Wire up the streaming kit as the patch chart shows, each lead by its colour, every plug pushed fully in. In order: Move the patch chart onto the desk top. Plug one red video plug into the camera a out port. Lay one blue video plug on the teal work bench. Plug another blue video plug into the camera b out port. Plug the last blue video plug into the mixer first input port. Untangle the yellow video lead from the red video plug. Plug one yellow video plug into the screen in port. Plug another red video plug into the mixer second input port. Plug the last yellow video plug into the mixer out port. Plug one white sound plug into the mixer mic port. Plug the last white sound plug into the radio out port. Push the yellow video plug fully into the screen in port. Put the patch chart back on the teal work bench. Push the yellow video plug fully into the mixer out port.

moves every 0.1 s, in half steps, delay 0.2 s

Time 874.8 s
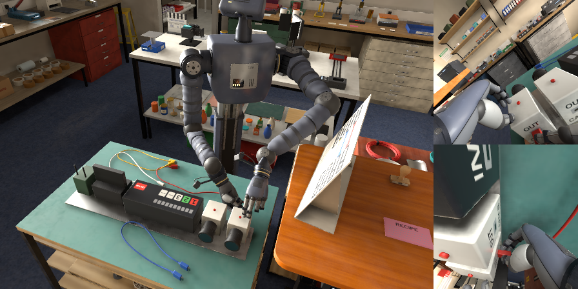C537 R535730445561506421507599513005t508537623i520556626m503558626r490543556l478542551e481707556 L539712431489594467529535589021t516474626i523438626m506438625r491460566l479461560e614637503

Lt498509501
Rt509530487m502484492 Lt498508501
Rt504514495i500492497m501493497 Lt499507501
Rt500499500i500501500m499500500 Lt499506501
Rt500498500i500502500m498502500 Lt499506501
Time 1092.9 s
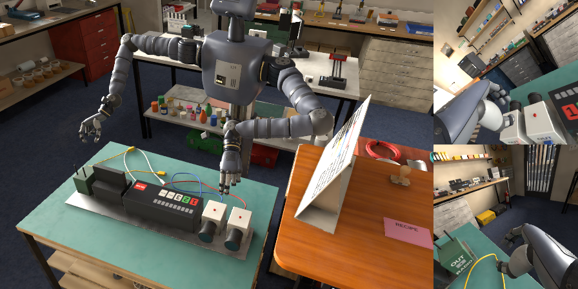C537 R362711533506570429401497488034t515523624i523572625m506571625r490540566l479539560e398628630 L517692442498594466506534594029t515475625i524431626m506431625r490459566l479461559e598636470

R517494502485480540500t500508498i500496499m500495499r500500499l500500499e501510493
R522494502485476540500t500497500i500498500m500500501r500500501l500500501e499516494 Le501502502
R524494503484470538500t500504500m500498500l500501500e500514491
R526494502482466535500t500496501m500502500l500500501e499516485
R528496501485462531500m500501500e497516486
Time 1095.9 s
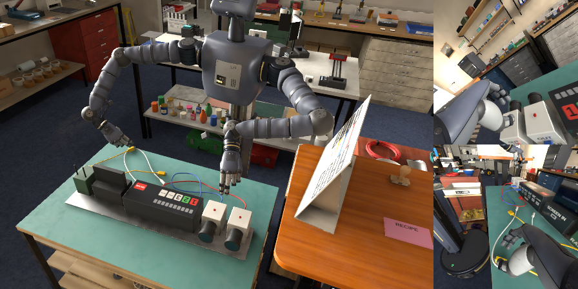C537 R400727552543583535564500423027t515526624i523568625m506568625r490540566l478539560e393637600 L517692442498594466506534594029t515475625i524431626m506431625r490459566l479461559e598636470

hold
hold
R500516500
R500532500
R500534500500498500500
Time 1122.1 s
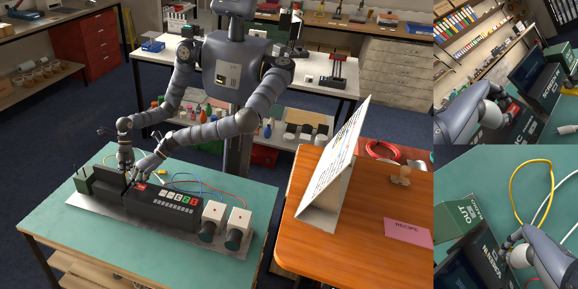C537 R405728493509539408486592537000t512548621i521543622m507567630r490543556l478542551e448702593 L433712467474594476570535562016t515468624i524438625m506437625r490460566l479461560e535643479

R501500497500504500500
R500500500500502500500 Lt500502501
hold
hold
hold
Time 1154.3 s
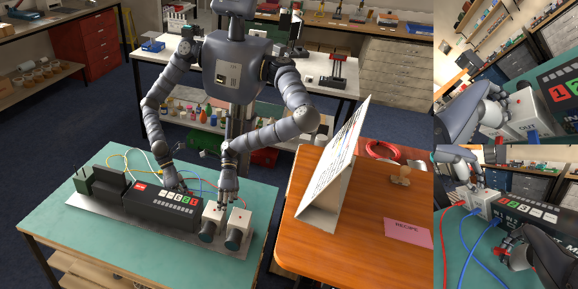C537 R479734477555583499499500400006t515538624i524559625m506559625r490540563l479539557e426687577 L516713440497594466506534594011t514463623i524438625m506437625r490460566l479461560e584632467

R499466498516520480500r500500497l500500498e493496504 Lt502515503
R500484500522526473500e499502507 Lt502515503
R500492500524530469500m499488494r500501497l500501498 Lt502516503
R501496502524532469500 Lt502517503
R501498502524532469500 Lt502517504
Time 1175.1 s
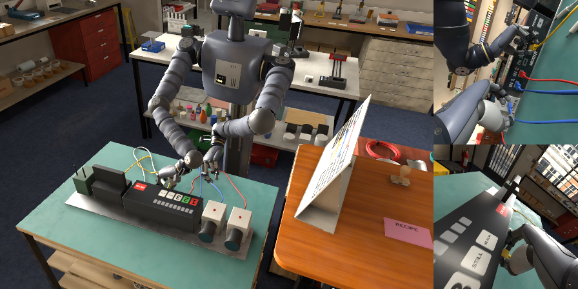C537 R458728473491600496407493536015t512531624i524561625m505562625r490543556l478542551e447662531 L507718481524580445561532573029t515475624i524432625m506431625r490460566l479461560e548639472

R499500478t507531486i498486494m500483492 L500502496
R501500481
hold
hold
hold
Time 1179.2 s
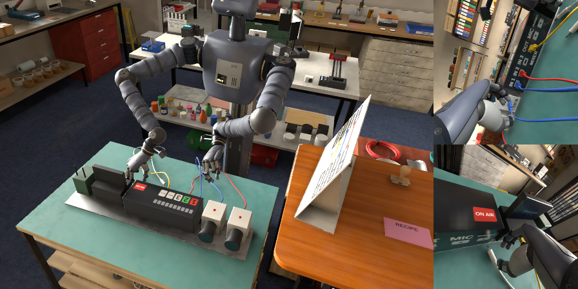C537 R426731488500600496414498449026t515525624i523565625m506568625r490540566l479539559e406646560 L508718482524580445561532573029t515475624i524432625m506431625r490460566l479461560e548639472

R500498487504502498500i503510500
R501498486504512498500i503510500
R502500483504524498500i503510500
R502500483504532498500
R500502484504534498500i503510501
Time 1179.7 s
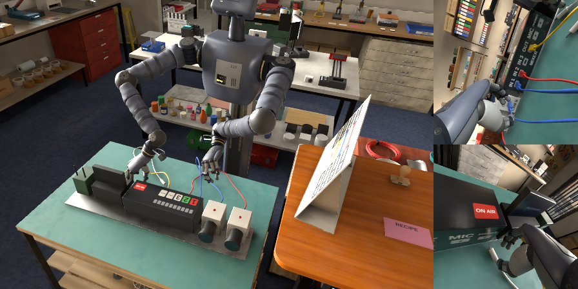C537 R427733488500600497412499453027t515525624i523566625m506568625r490540566l479539559e407647559 L507718481524580445561532573029t515475624i524432625m506431625r490460566l479461560e548639472

R498502488504534498500i503510501
R498502488505534497500e525506471
R501502488505534497500e527506470
R503502489504534498500i501504500e526510472
R504508491504530498500i501502500
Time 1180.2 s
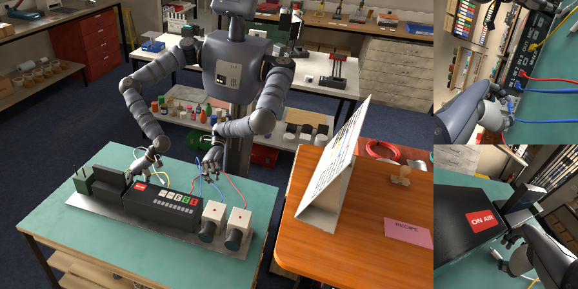C537 R428733486500600498402499480029t515525624i525572626m506568625r490540566l479539559e413651552 L507718481524580445561532573029t515475624i524432625m506431625r490460566l479461560e548639472

R503514494502522499500i500499500
R504524498502512499500i499497499
R503528501i499496499
R502518499i499495500
Ri499496500
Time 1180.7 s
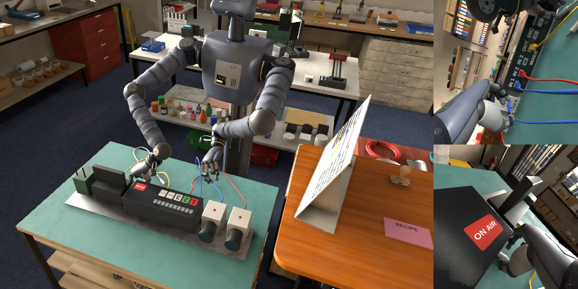C537 R429737485500600500400500506031t515525624i525574626m506568625r490540566l479539559e419655547 L507718480524580445561532573029t515475624i524432625m506431625r490460566l479461560e548639472

R501502502t501501500i499500500
Rt501507499i499497499m500497499r500500499l500500499
Rt500503500i499495500m500496500r500500501l500500501 L501498497501498502500t500497500i500504500m500504500
Rt500504500i500496500m500495500 L505488479503494505500
Rt500502500i500496500m500496500r500500501l500500501 L510476459506488511500t500496500i500505500m500504500
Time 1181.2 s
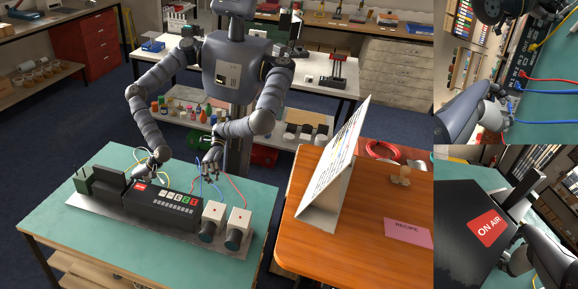C537 R429739485500600500400500506029t515526624i524570625m506568625r490540566l479539559e420656547 L507718481524580445561532573029t515475624i524432625m506431625r490460566l479461560e548639472

Rt500503500i500495500m500495500 L514462438507480517500t500496500i500503500m500503500
Rt500503500m500495500 L518454424509476520500
Rt500503500i500495500m500496500 L520452419508476523500i500502500l500500499
Rt500503500i500494500m500495500 L519450422509476525500t500499500i500501500m500501500
Rt500504500i500494500m500495500 L518452424508476528500t500497499i500502499m500502499
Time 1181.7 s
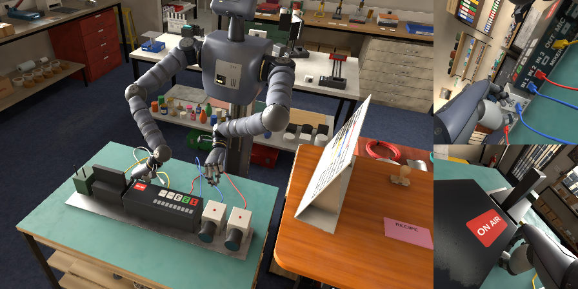C537 R429739485500600500400500506017t515531624i524564626m506560625r490540566l478539560e419656547 L510710468521586453546534582018t515470624i524437625m506437625r490460566l479461560e561631468

R502502499499500498500t500499500i500494500m500499500 L519454426507478530500t500499500i500499500m500501500
Ri500493500m500501500 L520458431507480530500t500497500i500501500m500501500r500500499
Ri500494500 L518468436506482528500t501493498i499503499m500503499r500500497l501500498
Ri500493500 L515498451505486522500t501489497i499506498m500505498
R500500500t500506499i499497498m500497499r500500499l501500499 L509530466503490514500t500503501i500498501m500499501r500500501l500500501
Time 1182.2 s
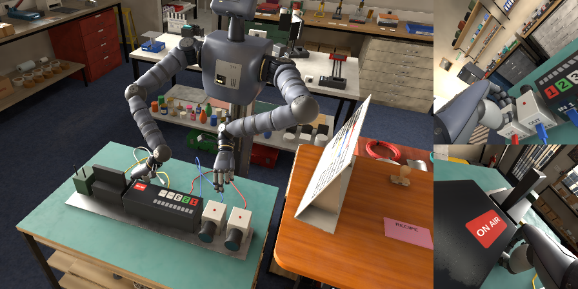C537 R429739485500600500400500507011t515531624i524557626m506557626r490540566l478539560e419656547 L514698448506593463517535592015t515468624i524438625m506438625r490460566l478461559e582622466

R500482500t501511497i498496497m500494497r500500497l501500498 L504558482501494506500i501496501l500500502
R503460501500502500500t502516496i498496497m499493497l501500497 L500570496499498503500t499508502
R512442505498506496500t502514496r500500497e483470502 L499558503
R526434511497512490500i499494498r500500497l501500497e481468503 L501538502
R549440519497522481500r500500497 L501524502
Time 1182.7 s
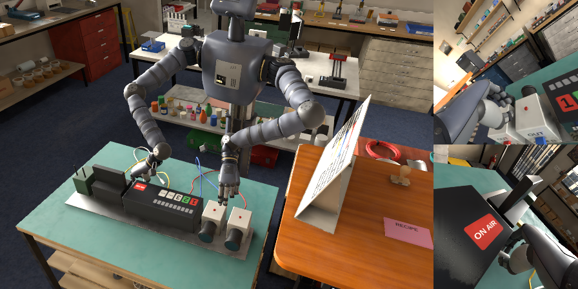C537 R429735485501600500400501507008t515532624i524555625m506556625r490540564l479539558e418655547 L516707439498594466505534594015t515468624i524438625m506438625r490460566l479461559e586628467

R567454523496530475500r500500497l501500497 L501518502
R565470520496530475500 L500518500
R553486510496524480500r500500497l500500498 L501520497
R534502495499518485500 L503520496t501505502
R517516484500512491500 Lt501507503
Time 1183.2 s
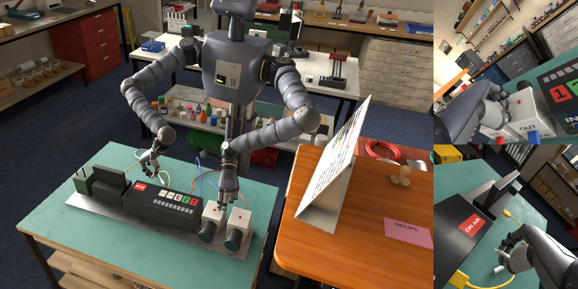C537 R443720489517598493405518527008t515533624i524555625m506556625r491540560l480539554e415651549 L516713440497594466505534594012t514465623i524438625m506438626r490460566l479461560e585632467

R505526475500506496500r499501498l500501499 Lt501509503
R496532468500502496500 Lt501511504
R491534466 Lt501512503
R493530470r500501499l500501499 Lt501514504
R495518482 Lt502515503
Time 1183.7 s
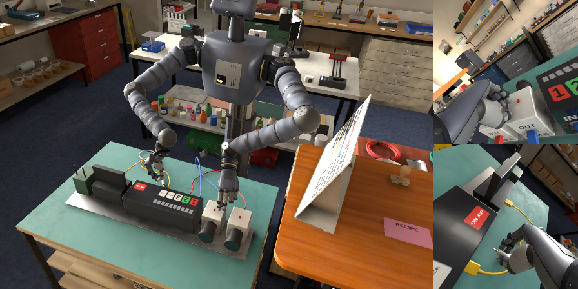C537 R448723487524597490410526536008t515533624i524555625m506556625r490540558l479539553e418655547 L516713441497594466505535594009t515462623i524438625m506438626r490460566l479461560e585633467

R498506492 Lt502516503
Rr500502499l500501499 Lt502516503
Lt502517503
Lt502518504
Lt502519504
R499504494
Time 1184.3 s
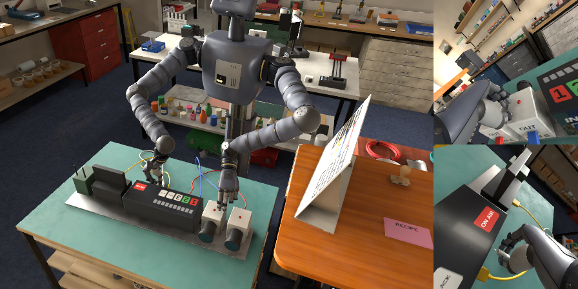C537 R447728482525596490411527536008t515533624i524555625m506556625r490543556l478542551e421657546 L516713440497594465505535594012t515464623i524438625m506438626r490460566l479461560e585632467

R498504492 Lt502520503
hold
Lt502521503
L502522499t502522503
hold
Lt502523502
R498502492503500501500
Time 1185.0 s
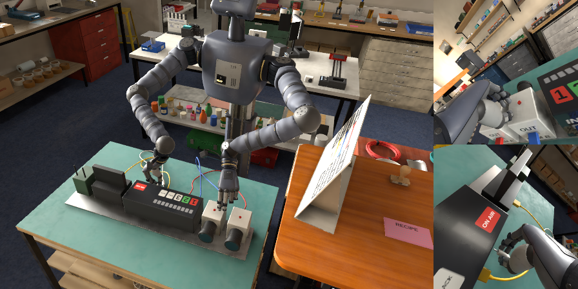C537 R447728482525596490411527536008t515533624i524555625m506556625r490543556l478542551e421657545 L516713440497594465505535594013t515466624i524438625m506438626r490460566l479461560e585632467

R494500485508498498500 Lt502523502
R495500482510498497500e515488481 Lt502523503
R498500488506498499500
Lt502523503
hold
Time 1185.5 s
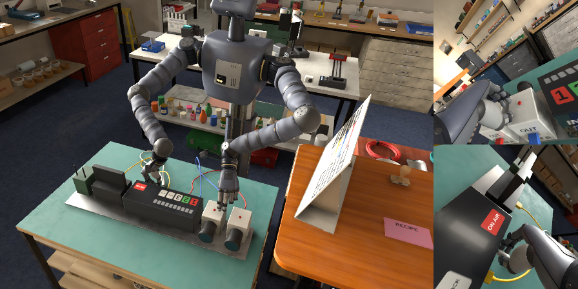C537 R446728479526597494411526536008t515533624i524555625m506556625r490543556l478542551e423655543 L516713439497594465505535594015t515468624i524438625m506438626r490460566l479461560e585632467

Lt502523503
Lt502524503
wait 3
R498502496502500499500
R498502492504500498500
R498502488
R497500486
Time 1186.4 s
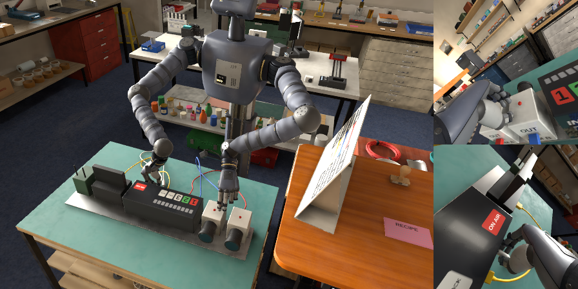C537 R446728479526597495410526536008t515533624i524555625m506556625r490543556l478542551e424655542 L516713439497594465505535594015t515468624i524438625m506438626r490460566l479461560e585632467

R493500483 Lt503523502
R494502480
hold
R497500490
hold
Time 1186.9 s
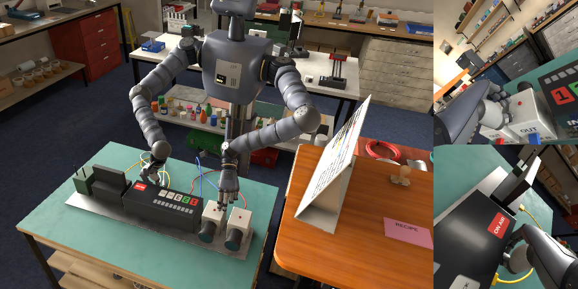C537 R445728477526596497411526536008t514533624i524555626m506556625r490543556l478542551e426655540 L516713439497594465505535594015t515468624i524438625m506438626r490460566l479461560e585632467

hold
R498500492498502501500 Lt502523503
R500502491498504501500
R498502488
R498502488
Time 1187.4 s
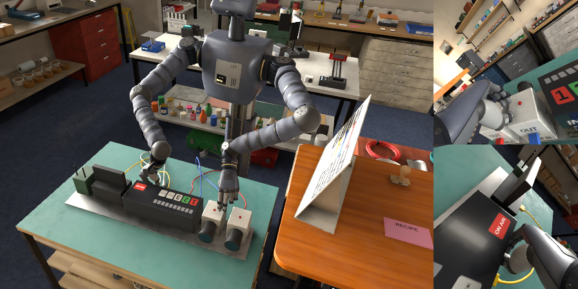C537 R445728476526596496411526537007t513533624i524555626m506556625r490543556l478542551e426655540 L516713439497594465505535593015t515468623i524438625m506438626r490460566l479461560e585632467

R496500488499500498500
hold
hold
R498502492t502509498i499495499m500495498
R498502496t501503499i500498499m500498499
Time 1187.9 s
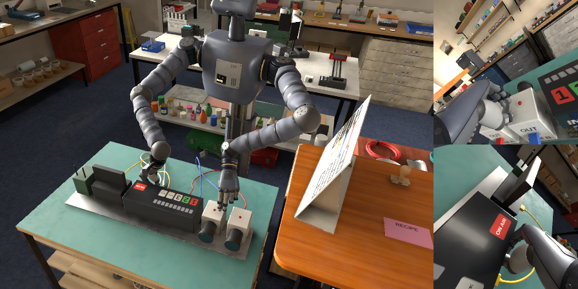C537 R445728476526596495411526538007t514533624i524555626m506556625r490543556l478542551e427655540 L516713439497594465505535593015t516468624i524438625m506438626r490460566l479461560e585632467

Rt500499500i500501500m500501500
R501502497498500501500t500498500i500502500m500502500
R504504503488498504500t500497500i500504500m500504500
R506508511477496508500t500497500
R506510515473496510500t500499500
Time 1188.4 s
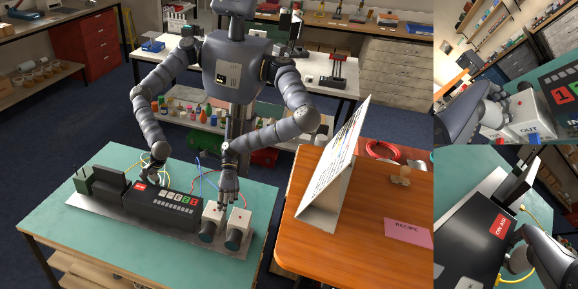C537 R445728476526596494411526538011t514532624i524557626m506558625r490543556l478542551e426655540 L516713439497594465505535594015t515468624i524438625m506438626r490460566l479461560e585632467

R508510514477498508500t500501500
R506506506487500505500i500504500m500502500r500499502l500499501
Rt501501500r500498503
R499504498500500500500r500498503
Ri500501500r500498503l501499505
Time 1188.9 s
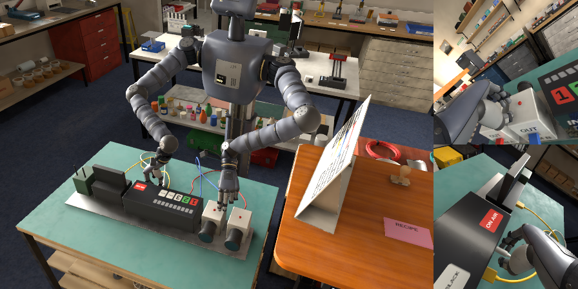C537 R447729478519595476409526531015t514530624i524560626m506561625r490543556l478542551e420657547 L516713439497594465505535594015t515468624i524438625m506438626r490460566l479461560e585632467

Rt501504500i500494500m501496500r500499508l501498508
Rt501505500m501495500l501499507
Ri500493499
Rt500502500i499495499m500495500 Lt501522503
Rt501506498m499497498r500501500
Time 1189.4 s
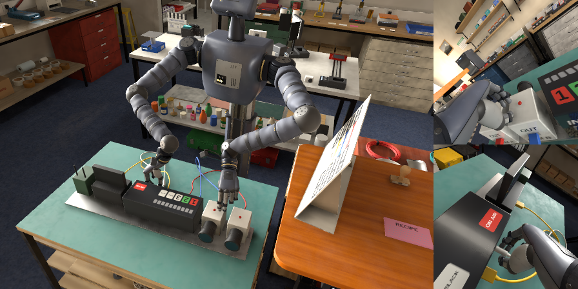C537 R447730479519595475408526531011t515533624i524559626m506560625r490539565l479539559e420657547 L516713439497594465505535594015t515468624i524438625m506438626r490460566l479461560e585632467

Rt502519493i498490497m499492496r500500498l500500498
Rt504531486i497485494m499488493r500500497
Rt504532485i496483493m499486493l501500497 Lt502522503
Ri496482492m499485492r500500497
Rr500500497l501501497
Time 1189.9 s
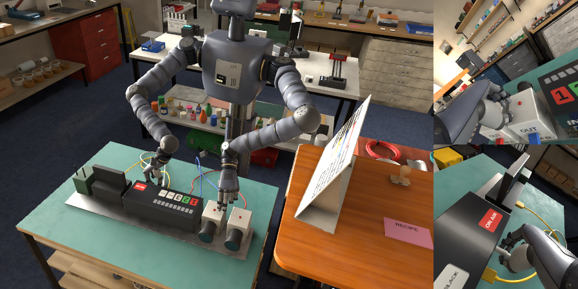C537 R447730479519595476408526531007t515535624i524557626m506557625r490540565l479539559e420657547 L516713439497594465505535594015t515468624i524438625m506438626r490460566l479461560e585632467

Rt504526489i497483493m500487494
Rt503522491i497486494m500489495r500500497l500500498
Rt503525489i496484493m500488494r500500497l500500498
Rt502520492i498486494m500490495l500500498
Rt502522491m500489495r500501498l500501498
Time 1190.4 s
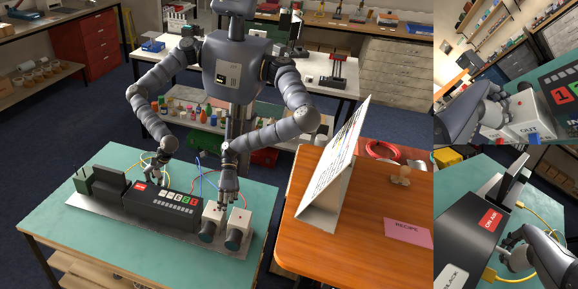C537 R447730479519595476409526531005t515537623i523557626m506557625r491540561l479540555e420658547 L516713439497594465505535594015t515467624i524438625m506438626r490460566l479461560e585632467

Rt502520492m499490495r499501498l500501498 Lt502523503
Rt503524490i496485494m499489494
Rt503528487i495483493m499486493r499501499l500501499
R503502494498508501500t504529486i495482492m499486492
R505502493496514502500t503526488i497483493m499487493r500502499l500501499e507500492
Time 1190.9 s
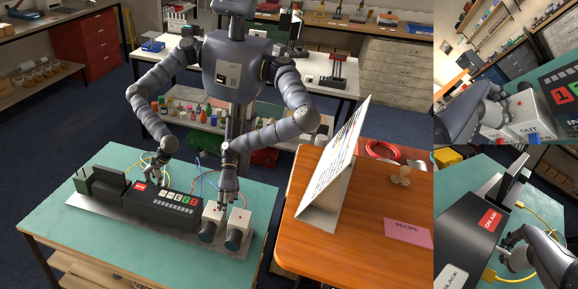C537 R447730479519595476409526531005t515537623i525557626m506557625r490541557l479541552e420658547 L516713439497594465505535593015t515467624i524438625m506438626r490460566l479461560e585632467

R503502489496510502500t504527488m498486493
R500502487t504528487i498481492 Lt502523502
R499502480i496482492m498486492
R498498479t505526488i496480492m498488494r500501500
R495496478
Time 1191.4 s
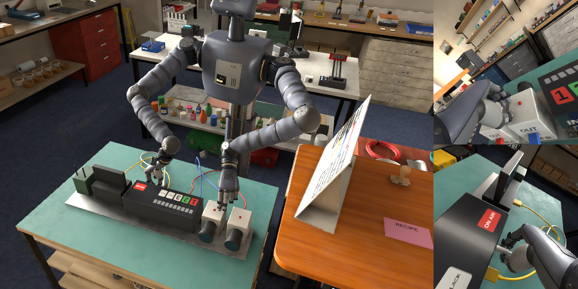C537 R447730478516595473411526537000t513541622i524557625m507553624r490542556l478542551e421658546 L516713439497594465505535593015t515467624i524438625m506438626r490460566l479461560e585632467

R494494476t508523489i498480491
R495492478497500499500t508523489m498489494
R496492480t507525487i496482492 L502524504504500498500
hold
hold
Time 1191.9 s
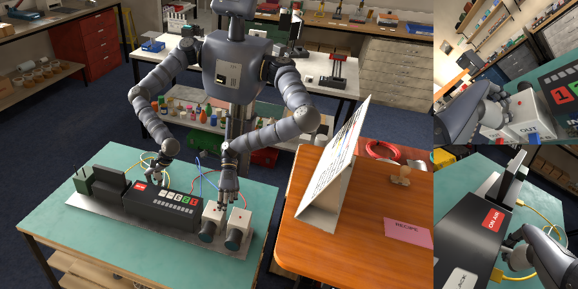C537 R447731476516595473411526537000t511543621i520555625m506550623r490543556l478542550e423658545 L516713439497594465505535593014t515467624i524438625m506438626r490460566l479461560e585632467

R496496493t505520491m501491495 L501522502t502524503
R496500497t502507498i502495499m501497499
R498500496t500499500i500501500m500501500
R498500496t500498500i499502500m499502500 L502524504t501524502
Rt500497499i498503499m499503499
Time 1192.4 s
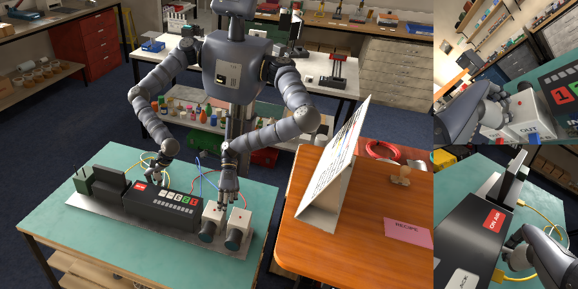C537 R447731476516595472411526537000t511542622i517555625m504551623r490543556l478542550e423658545 L516713439497594465505535594015t515468624i524438625m506438626r490460566l479461560e585632467

Rt500497500i498503500m500504500
Rt502492501i501507500m500509501r500498503l500498504
R499500498503498501500t503492502i505506500m502511502r500499503l500499503 Lt501523503
R499498503506494499500t503493502i506503500m502508502r500498507l501498506
R497494506512490496500i505501500m501503501r500500504l500499502
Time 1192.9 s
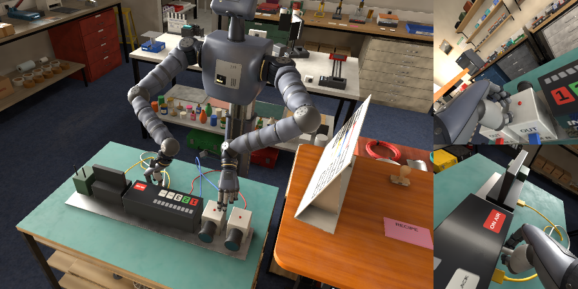C537 R447731475516595472411526537006t511538622i516560625m504556623r490543557l478542551e422658545 L516713439497594465505535594015t515468623i524438625m506438626r490460566l479461560e585632467

R495492507513486495500t501498501i503500500m501500500r500499503l501498503
R497494506513486495500i502500500r500500502l501499503 Lt500523503
R496496502t501499500m501500500
Rr500500502l500500502
Rr500500502l500500501
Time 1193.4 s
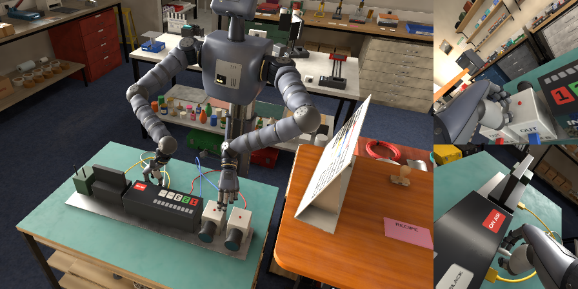C537 R447729478521596483408526530019t514530624i523564625m506564625r490541563l479539557e421656545 L516713439497594465505535594015t515468624i524438625m506438626r490460566l479461560e585632467

Rl500500501
R501504497t500503500i500497500m500496500r500499501
R500504500t500504500i500496500m500495500
R500504500i500496500
R500504500t500504500i500496500m500495500
Rt500503500i500496500m500495500
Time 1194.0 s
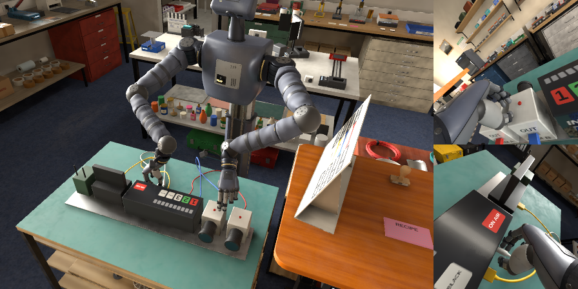C537 R447729478522596483408526530015t515532624i523562625m506561625r490540566l479539559e421656545 L516713439497594465505535594015t515467624i524438625m506438626r490460566l479461560e585632467

Rt500499500i500495500m500499500
Rt501506498i500497499m500497498
Rt502519493i499492496m500492495r500501498l500501498
Rt503531487i497487494m499486493r500500497l501500497 Lt500523502
Rt504532485i497485493m499486492
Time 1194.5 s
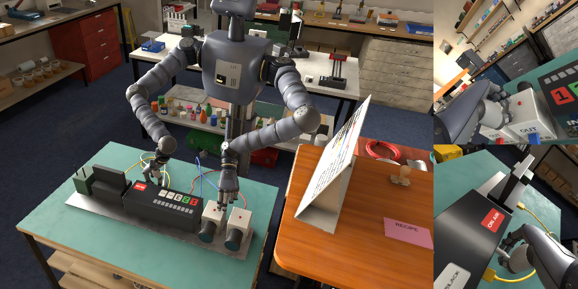C537 R447729479522596483408526530010t515533624i524558626m506558626r490540566l479539559e421656546 L516713439497594465505535594015t515467624i524438625m506438626r490460566l479461560e585632467

Rm499485493r500500497l501501497
Rr500500497l501500497
Rm498485492
Rt503529486m497484491r500500497l500500498
hold
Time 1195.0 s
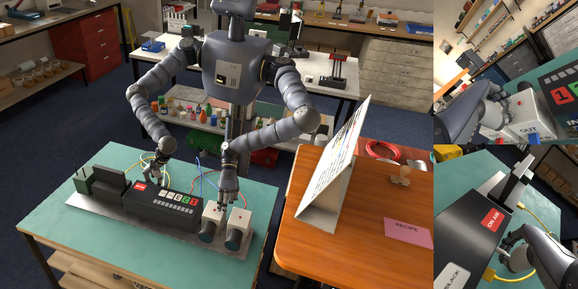C537 R447729479522596483408526530006t516536623i524558625m507558625r490540562l479539556e421656546 L516713439497594465505535594015t515468623i524438625m506438626r490460566l479461560e585632467

hold
R500500496505504497500i497483493m501486493r499501498l500501498
R500500496508506498500
R500500491506504499500
R500500487r500501499l500501499
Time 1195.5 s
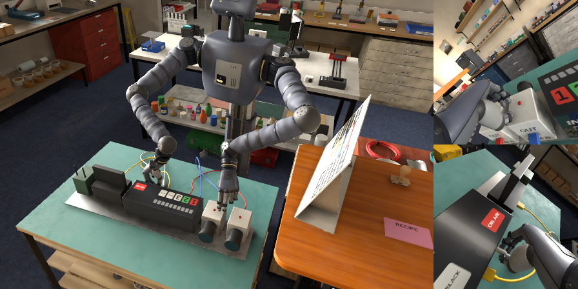C537 R447729479522596484409526531006t515537623i524558625m504557624r490540559l479540553e421656545 L516713439497594465505535594015t515468623i524438625m506438626r490460566l479461560e585632467

R498500483
R498500479 Lt500523503
R498498476m500485492r500501499
R499498473 Lt500522503
Rt505529486i496485494r500501499 L503522501
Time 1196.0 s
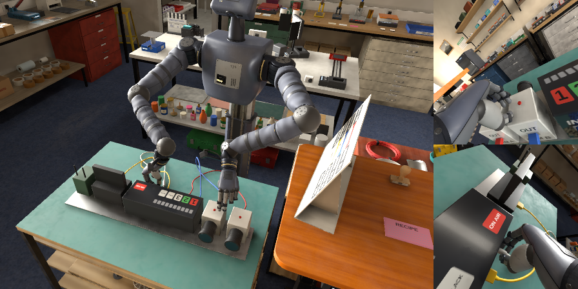C537 R446729478523597488410525534006t514537623i525558625m505557625r490542557l478541551e423657543 L516713439497594465505535594015t515467623i524438625m506438626r490460566l479461560e585632467

hold
hold
R500500484497498499500 Lt500521503
hold
Rt504523490i498488495m497487494
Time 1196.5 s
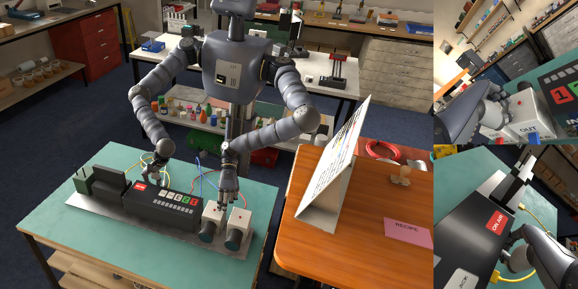C537 R446729477523597488409526534006t514537623i524558625m509558625r490543556l478541551e424656542 L516713440497594465505535594015t515467623i524438625m506438626r490460566l479461560e585632467

R502502487t501508498i499496499m499496499 L501522502
Rt500499500i500501500m500501500
R502502490t500498500i500502500m501502500 Lt500520503
R501498493t501497500i500503500m501503500e498492496
R498484496t501496500i500503500m501503499e491484500
R494468501t501492501i500507500m500507499r500500503l500500503 Lt501520503
R493460508m498506499r500499504l500499503
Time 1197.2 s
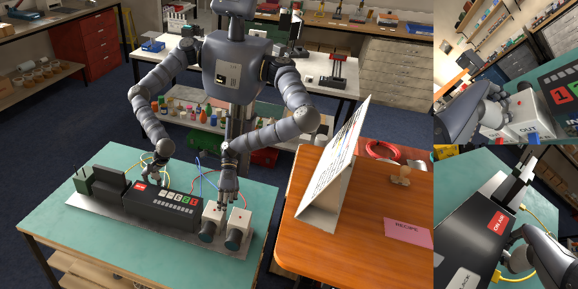C537 R446728476523596487409526533012t513535623i524562626m509562626r490543556l478541551e423656542 L516713440497594465505535594015t515467624i524438625m506438626r490460566l479461560e585632467

R495460516i500503500m497504500r500498507l501498506 L503524501
R503454530t501498500m498500500r500499504l500499504
R508450545m499499500r500501504l500500503
R511460560503492505500r500500502l500500502
R512474569506484511500r500500502e471482527
